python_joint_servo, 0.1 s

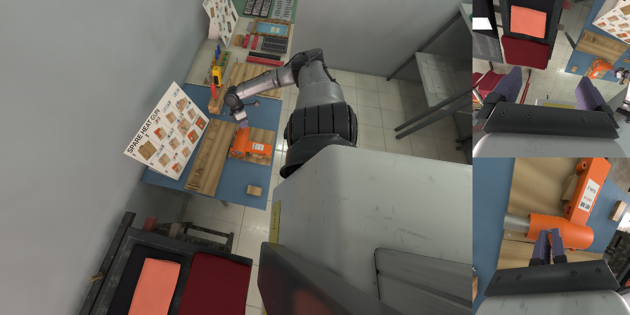R joints -27 69 -7 94 83 -81 -29, 213 -533 975, -38 26 -89, -42 81 41, 8. L joints 124 32 -94 101 121 -99 70, 454 118 1521, 0 0 -100, 0 -100 0, 94. Torso joints 587. Base. Head -80 69. Camera 170 -55 1710, 6 -36 -93, -98 -17 0
right.servo_j([-0.464, 1.202, -0.114, 1.639, 1.451, -1.410, -0.512])
right.gripper.move(0.008)
left.servo_j([2.163, 0.565, -1.641, 1.756, 2.110, -1.721, 1.215])
left.gripper.move(0.094)
torso.move(0.587)
base.move(0.000, 0.000, 0.000)
head.move(-1.396, 1.198)

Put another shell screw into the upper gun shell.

right.servo_j([-0.237, 1.139, -0.265, 1.590, 1.315, -1.563, -0.197])
right.gripper.move(0.005)
head.move(-1.394, 1.198)
